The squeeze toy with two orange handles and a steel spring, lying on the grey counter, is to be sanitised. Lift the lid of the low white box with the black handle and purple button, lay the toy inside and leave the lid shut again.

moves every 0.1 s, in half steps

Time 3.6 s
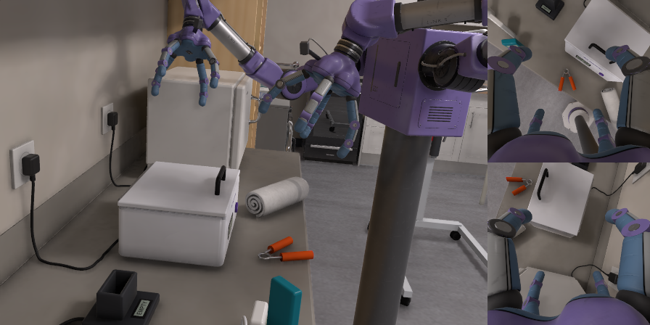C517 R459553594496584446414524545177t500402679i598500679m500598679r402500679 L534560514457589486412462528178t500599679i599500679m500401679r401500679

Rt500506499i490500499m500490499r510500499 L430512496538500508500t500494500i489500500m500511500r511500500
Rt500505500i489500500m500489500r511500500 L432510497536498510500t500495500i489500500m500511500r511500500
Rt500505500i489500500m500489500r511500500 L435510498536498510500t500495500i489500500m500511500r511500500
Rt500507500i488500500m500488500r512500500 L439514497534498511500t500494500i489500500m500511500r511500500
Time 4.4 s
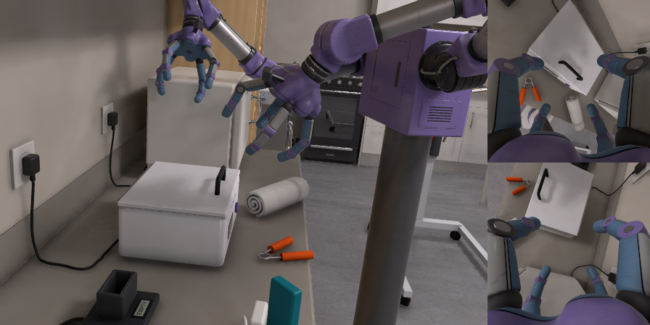C517 R459552594496584446414524545134t500419679i572500679m500572679r428500679 L509565515445580524418443502136t500582679i573500679m500427679r427500679

Rt500509500i488500500m500488500r512500500 L459516502526494511500t500491500i488500500m500512500r512500500
Rt500509500i488500500m500488500r512500500 L465516502524494512500t500491500i488500500m500512500r512500500
Rt500509500i488500500m500488500r512500500 L468516503522494512500t500491500i488500500m500512500r512500500
Rt500511500i488500500m500488500r512500500 L470516505520492513500t500489500i488500500m500512500r512500500
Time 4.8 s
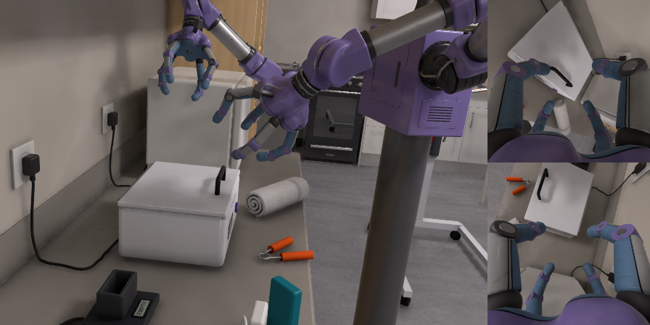C517 R459553594496584446414524545108t500430679i558500679m500558679r442500679 L502568516438570535423437488110t500570679i559500679m500441679r441500679

Rt500512500i488500500m500488500r512500500 L474514503520490513500t500488500i488500500m500512500r512500500
Rt500512500i487500500m500487500r513500500 L479514506520490513500t500488500i487500500m500513500r513500500
Rt500512500i487500500m500487500r513500500 L481514508520488513500t500488500i494500500m500506500r506500500
Rt500512500i487500500m500487500r513500500 L488514508520484513500t500487500i494500500m500506500r506500500
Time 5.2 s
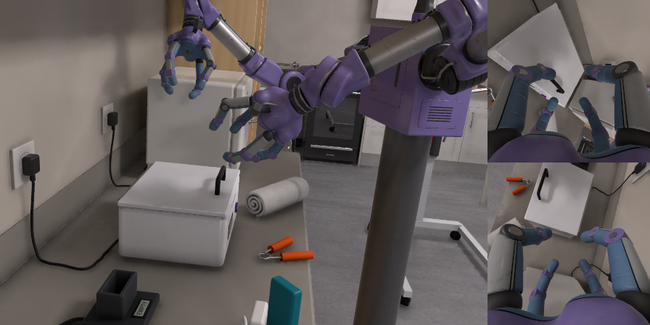C517 R459553594496584446414524545078t500445679i544500679m500543679r456500679 L497570517429559538430434473083t500555679i547500679m500453679r453500679

Rt500512500i487500500m500487500r513500500 L495514510521482515500t500488500
Rt500512500i488500500m500488500r512500500 L506514513521478515500t500494498i488500497m500512497r512500497
Rt500512500i494500500m500494500r506500500 L513512515520472513500t500496500i499500500m500501500r501500500
Rt500513499i495500499m500495499r505500499 L518508518519470513500t500498500
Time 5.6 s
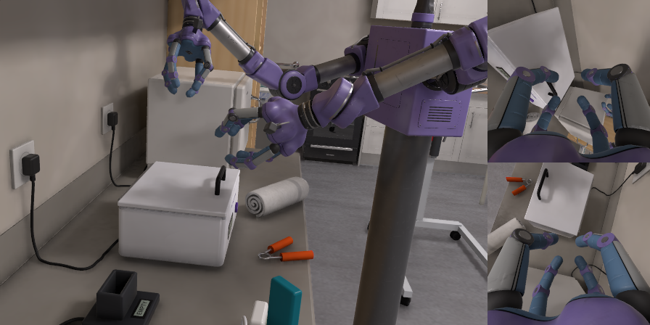C517 R459552594496584446414524545052t500461679i532500679m500532679r468500679 L498573520418546533443433452067t500546679i541500678m500459678r459500678

Rt500506500 L520506517516472512500i505500501m500495501
Rt500506497i487500495m500487495r513500495 L518506518515472508500
Rt500504500i499500500m500499500r501500500 L516504518516470506500r499500500
Rt500505498i494500497m500494497r506500497 L514502519514472504500
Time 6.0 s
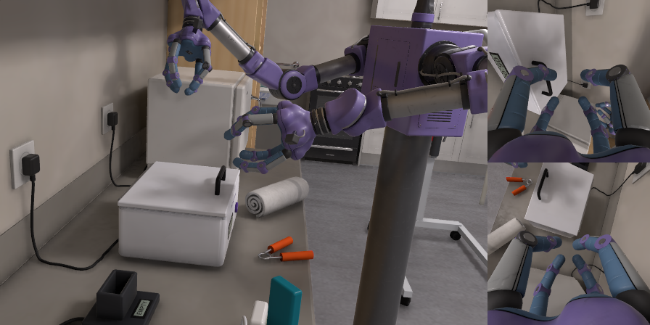C517 R459552594496584446414524545037t500469678i525500677m500525677r475500677 L501573523410539519459437434070t500545679i545500679m500455679r456500679

Rt500501501i506500502m500506502r494500502 L510498514513476500500
Rt500501499i498500499m500498499r502500499 L509498510514478498500
Rt500498501i505500502m500505502r495500502 L511500509516478499500
Rt500501500i497500499m500497499r503500499 L513504509517478501500
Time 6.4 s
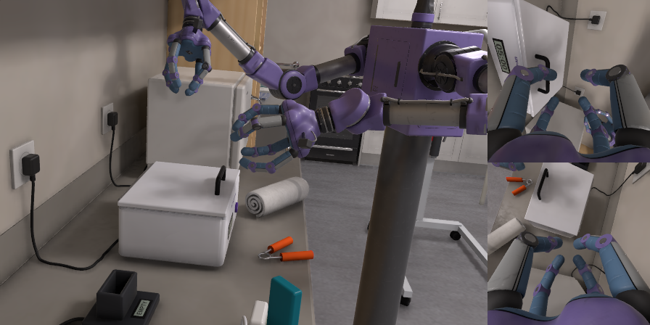C517 R459552594496584446414524545038t500469678i527500678m500527678r473500678 L503573525408537508471445422070t500545679i545500679m500455679r456500679

Rt500506498i490500496m500490496r510500496 L510502505511484501500
Rt500511495i483500492m500483492r517500492 L505500503504494501500
Rt500499501i505500502m500505502r495500502 L500500500
hold
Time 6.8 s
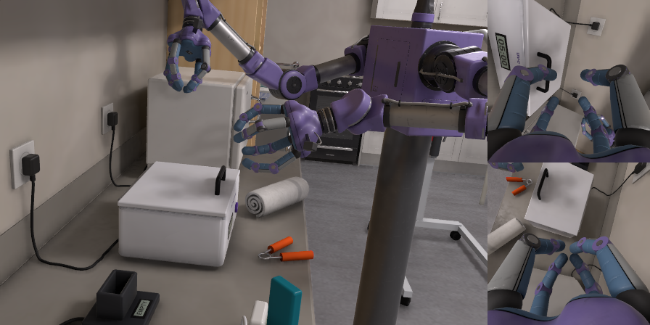C517 R459552594496584446414524545026t500474676i520500675m500520675r480500675 L504573526407537505475448418070t500545679i545500679m500455679r456500679

hold
L504500499509490495500
Rt500500501 L508500500517480489500
L509502502522478481500
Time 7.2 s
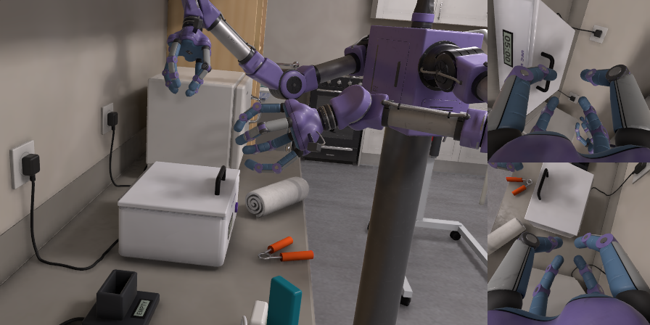C517 R459552594496584446414524545039t500470679i529500678m500529678r471500678 L505574525409541500480456412070t500545679i545500679m500455679r455500679

L507502502520484477500
L505502503518488476500
L503504503516488477500
L502506506516488477500
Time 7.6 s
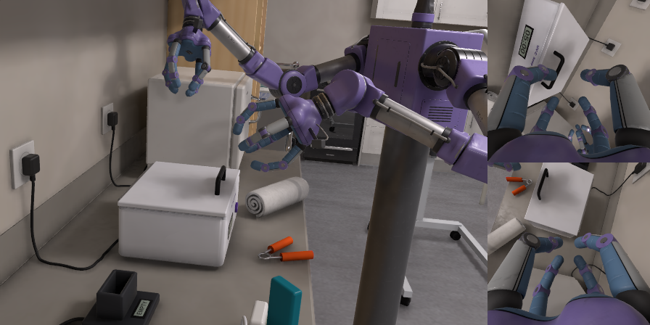C517 R459552594496584446414524545039t500471679i529500678m500529678r471500678 L507575526417556498483471406070t500545679i545500679m500455679r455500679

L502506506516490477500
L501506504515490475500
L499508502515490475500
L495512506515490475500
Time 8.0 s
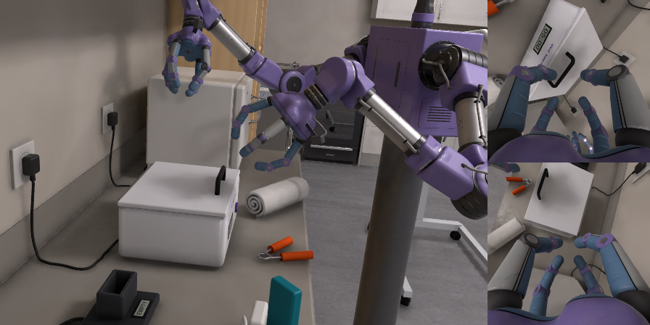C517 R459553594496584446414524545039t500471679i529500678m500529678r471500678 L507577527428570501485486402070t500545679i545500679m500455679r455500679

L495516506517488472500
L492524507516488470500
L492532507514488471500
L495524506509492481500
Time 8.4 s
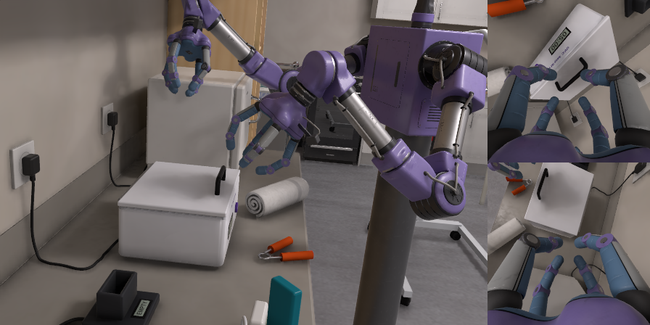C517 R459553594496584446414524545039t500471679i529500678m500529678r471500678 L506582529443582505491500400070t500545679i545500679m500455679r455500679

hold
L499502498
hold
Lt500489501i509500500m500506501r497500500
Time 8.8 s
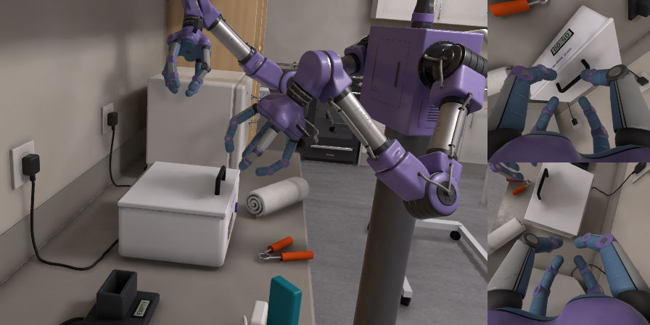C517 R459553594496584446414524545039t500471679i529500678m500529678r471500678 L506583529444583505492500400070t500545679i545500679m500455679r455500679

Lt500492503
Lt500492502i510500500m500506501
Lt500491502i510500500m500506501
Li510500500m500506501
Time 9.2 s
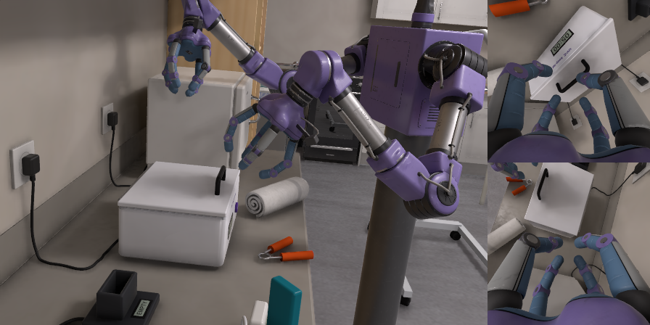C517 R459552594496584446414524545039t500471679i529500678m500529678r471500678 L506583529444583505492500400051t500532682i557500679m500462680r453500679

Lt500490501i509500500m500506501
Lt500487498m500506501
Lt500486497m500506501
Lt500490497m500506500
